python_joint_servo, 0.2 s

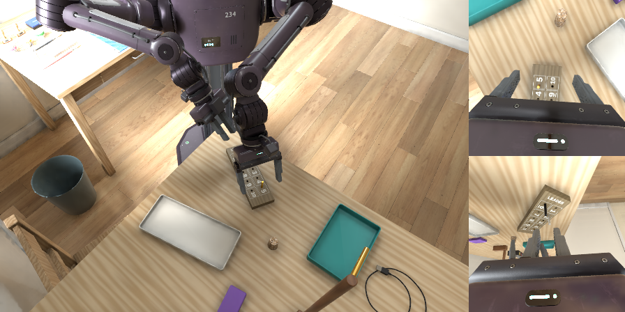R joints -47 136 58 126 -40 0 130, 489 -42 109, 45 45 -77, -70 71 0, 24. L joints 122 -1 -127 70 -61 16 -8, 656 19 79, 44 8 -89, 17 -99 -1, 96. Torso joints 639. Camera 1060 -141 820, -56 12 -82, 19 98 1
right.servo_j([-0.818, 2.371, 1.018, 2.199, -0.696, -0.001, 2.261])
right.gripper.move(0.024)
left.servo_j([2.125, -0.025, -2.218, 1.216, -1.060, 0.274, -0.141])
left.gripper.move(0.096)
torso.move(0.639)

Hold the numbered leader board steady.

right.servo_j([-0.821, 2.372, 1.016, 2.199, -0.694, -0.004, 2.259])
left.servo_j([2.119, -0.026, -2.220, 1.212, -1.057, 0.271, -0.141])
